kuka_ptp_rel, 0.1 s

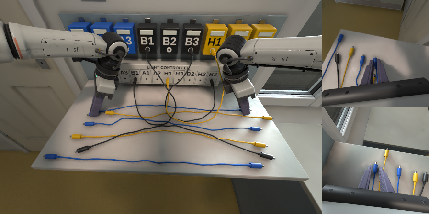R joints 104 28 -115 83 -95 97 -40, 530 -290 16, 2 -50 -86, -100 -3 0, 25. L joints 104 27 -116 81 -83 102 -16, 480 276 16, -20 45 -87, 91 41 0, 12. Torso joints 318. Base. Camera 149 5 408, 69 4 -73, 6 -100 0

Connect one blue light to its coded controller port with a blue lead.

R: GRIP(0.4)
L: GRIP(0.0)
